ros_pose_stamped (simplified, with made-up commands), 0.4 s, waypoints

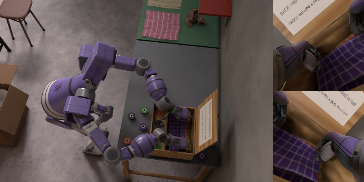R 703 -241 831, 22 0 -98, 98 0 22, 24, tips 15 27 124, 21 67 125, 4 66 125, -12 67 122. L 704 -64 831, 22 1 -98, -98 0 -22, 24, tips 15 -28 124, 21 -67 126, 4 -66 125, -12 -67 121. Base. Camera 524 -868 2583, -7 49 -87, 99 14 -1
right_pose: {position: {x: 0.7034, y: -0.2408, z: 0.8312}, orientation: {x: 0.703, y: 0.703, z: 0.077, w: 0.077}}
right_gripper: {position: 0.0245}
right_thumb: {thumb_x: 0.0152, thumb_y: 0.0269, thumb_z: 0.1245}
right_index: {index_x: 0.0212, index_y: 0.0667, index_z: 0.1254}
right_middle: {middle_x: 0.0038, middle_y: 0.0660, middle_z: 0.1251}
right_ring: {ring_x: -0.0124, ring_y: 0.0673, ring_z: 0.1215}
left_pose: {position: {x: 0.7036, y: -0.0640, z: 0.8313}, orientation: {x: -0.702, y: 0.704, z: -0.074, w: 0.079}}
left_gripper: {position: 0.0237}
left_thumb: {thumb_x: 0.0149, thumb_y: -0.0277, thumb_z: 0.1244}
left_index: {index_x: 0.0207, index_y: -0.0665, index_z: 0.1255}
left_middle: {middle_x: 0.0039, middle_y: -0.0662, middle_z: 0.1254}
left_ring: {ring_x: -0.0125, ring_y: -0.0670, ring_z: 0.1214}
base: {forward: 0.0000, left: 0.0000, turn_left: 0.000}

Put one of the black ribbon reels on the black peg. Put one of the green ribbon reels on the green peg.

right_pose: {position: {x: 0.6658, y: -0.2474, z: 0.9484}, orientation: {x: 0.643, y: 0.765, z: 0.018, w: 0.021}}
right_thumb: {thumb_x: 0.0151, thumb_y: 0.0269, thumb_z: 0.1244}
right_index: {index_x: 0.0211, index_y: 0.0671, index_z: 0.1257}
right_middle: {middle_x: 0.0038, middle_y: 0.0661, middle_z: 0.1250}
right_ring: {ring_x: -0.0124, ring_y: 0.0667, ring_z: 0.1220}
left_pose: {position: {x: 0.6657, y: -0.0642, z: 0.9480}, orientation: {x: -0.685, y: 0.728, z: -0.021, w: 0.019}}
left_gripper: {position: 0.0239}
left_thumb: {thumb_x: 0.0148, thumb_y: -0.0270, thumb_z: 0.1246}
left_index: {index_x: 0.0209, index_y: -0.0672, index_z: 0.1257}
left_middle: {middle_x: 0.0039, middle_y: -0.0660, middle_z: 0.1253}
left_ring: {ring_x: -0.0125, ring_y: -0.0668, ring_z: 0.1212}
